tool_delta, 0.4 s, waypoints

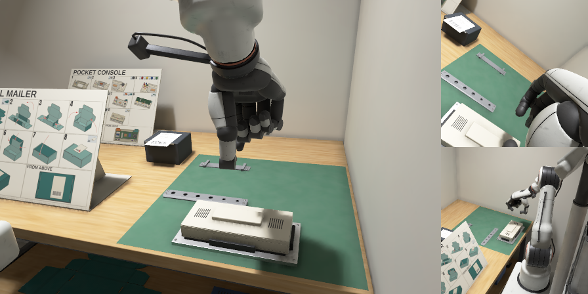R 21 216 498, 1 100 4, 28 -4 96, 27, tips 23 33 154, 23 100 157, 9 62 105, -14 57 94, -30 56 84. Base. Camera 1199, -1 36 93, 100 4 0

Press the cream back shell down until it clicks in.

done
